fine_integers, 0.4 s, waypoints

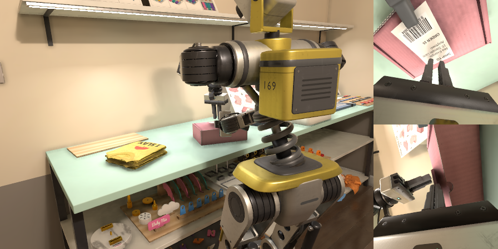R 462 -66 94, 93 -32 -20, -19 7 -98, 0. L 555 -92 104, 11 -11 -99, 80 60 2, 14. Base. Camera -575 496 387, 91 -34 -24, -36 -93 -4
46213,-6566,9372,-11582,16243,-13222,12,55528,-9250,10446,13433,26701,-757,1369,0,0,0

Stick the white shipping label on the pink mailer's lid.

46221,-6542,8801,-11612,16264,-13156,0,55545,-9344,8342,13431,26663,-755,1369,-2,-4,-3
